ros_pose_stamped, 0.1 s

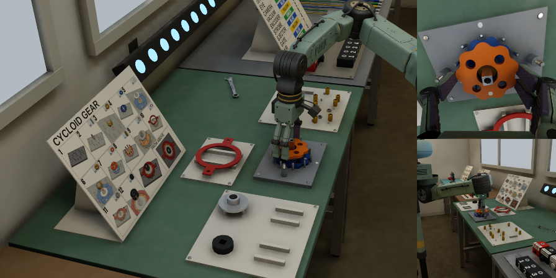R 620 -2 47, 0 0 -100, 44 90 0, 97. Base. Camera 679 1383 912, 10 -85 -52, -99 -8 -6
pose: {position: {x: 0.6199, y: -0.0025, z: 0.0472}, orientation: {x: 0.224, y: 0.975, z: 0.001, w: 0.000}}
gripper: {position: 0.0972}
base: {forward: 0.0000, left: 0.0000, turn_left: 0.000}

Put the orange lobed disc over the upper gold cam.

pose: {position: {x: 0.6197, y: -0.0011, z: 0.0452}, orientation: {x: 0.223, y: 0.975, z: 0.001, w: 0.000}}
gripper: {position: 0.0910}
base: {forward: 0.0000, left: -0.0001, turn_left: 0.000}
